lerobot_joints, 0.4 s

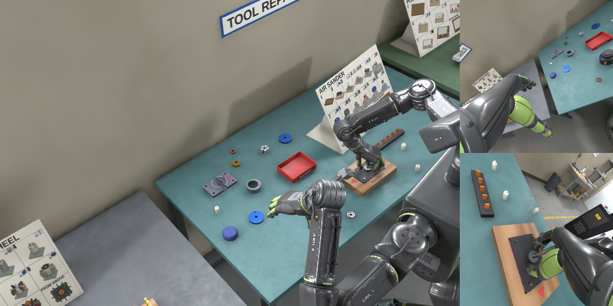R joints 88 36 -111 91 -78 103 21, 401 -244 910, 0 0 -100, -83 -56 0, 36, tips 15 21 124, 24 72 125, 6 72 125, -10 40 66, -21 39 59. L joints 103 88 -46 130 103 -106 44, 291 342 1248, 0 0 -100, -100 0 0, 96, tips 15 12 123, 21 -106 124, 4 -106 125, -13 -107 122, -28 -104 102. Torso joints 470. Base. Camera -196 959 2266, 55 -47 -69, -72 -69 -10
{"right_j1.pos": 88.4, "right_j2.pos": 35.7, "right_j3.pos": -110.6, "right_j4.pos": 91.1, "right_j5.pos": -78.4, "right_j6.pos": 102.9, "right_j7.pos": 20.7, "right_grip.pos": 38, "right_thumb_x.pos": 14.8, "right_thumb_y.pos": 20.9, "right_thumb_z.pos": 124.4, "right_index_x.pos": 23.9, "right_index_y.pos": 72.3, "right_index_z.pos": 125.0, "right_middle_x.pos": 6.4, "right_middle_y.pos": 72.2, "right_middle_z.pos": 125.2, "right_ring_x.pos": -9.7, "right_ring_y.pos": 40.2, "right_ring_z.pos": 66.3, "right_little_x.pos": -21.2, "right_little_y.pos": 39.2, "right_little_z.pos": 59.4, "left_j1.pos": 102.7, "left_j2.pos": 88.0, "left_j3.pos": -45.7, "left_j4.pos": 130.3, "left_j5.pos": 102.7, "left_j6.pos": -105.7, "left_j7.pos": 43.7, "left_grip.pos": 100, "left_thumb_x.pos": 15.0, "left_thumb_y.pos": 12.0, "left_thumb_z.pos": 123.1, "left_index_x.pos": 21.1, "left_index_y.pos": -105.7, "left_index_z.pos": 124.2, "left_middle_x.pos": 4.0, "left_middle_y.pos": -106.2, "left_middle_z.pos": 125.3, "left_ring_x.pos": -12.6, "left_ring_y.pos": -106.9, "left_ring_z.pos": 121.5, "left_little_x.pos": -28.2, "left_little_y.pos": -104.4, "left_little_z.pos": 102.2, "t1.pos": 470.4, "forward.pos": 0.0, "left.pos": 0.0, "turn_left.pos": 0.0}

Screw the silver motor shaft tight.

{"right_j1.pos": 92.9, "right_j2.pos": 34.8, "right_j3.pos": -119.1, "right_j4.pos": 108.9, "right_j5.pos": -102.4, "right_j6.pos": 100.3, "right_j7.pos": -7.7, "right_grip.pos": 38, "right_thumb_x.pos": 15.0, "right_thumb_y.pos": 20.2, "right_thumb_z.pos": 124.4, "right_index_x.pos": 23.9, "right_index_y.pos": 72.7, "right_index_z.pos": 124.9, "right_middle_x.pos": 6.5, "right_middle_y.pos": 72.1, "right_middle_z.pos": 125.2, "right_ring_x.pos": -9.8, "right_ring_y.pos": 40.0, "right_ring_z.pos": 65.9, "right_little_x.pos": -21.0, "right_little_y.pos": 39.2, "right_little_z.pos": 59.2, "left_j1.pos": 102.0, "left_j2.pos": 89.2, "left_j3.pos": -46.3, "left_j4.pos": 131.3, "left_j5.pos": 102.4, "left_j6.pos": -104.2, "left_j7.pos": 43.5, "left_grip.pos": 100, "left_thumb_x.pos": 15.0, "left_thumb_y.pos": 12.0, "left_thumb_z.pos": 123.1, "left_index_x.pos": 21.1, "left_index_y.pos": -105.6, "left_index_z.pos": 124.2, "left_middle_x.pos": 4.0, "left_middle_y.pos": -106.2, "left_middle_z.pos": 125.3, "left_ring_x.pos": -12.6, "left_ring_y.pos": -106.9, "left_ring_z.pos": 121.5, "left_little_x.pos": -28.2, "left_little_y.pos": -104.3, "left_little_z.pos": 102.2, "t1.pos": 476.9, "forward.pos": -0.1, "left.pos": -0.1, "turn_left.pos": 0.0}
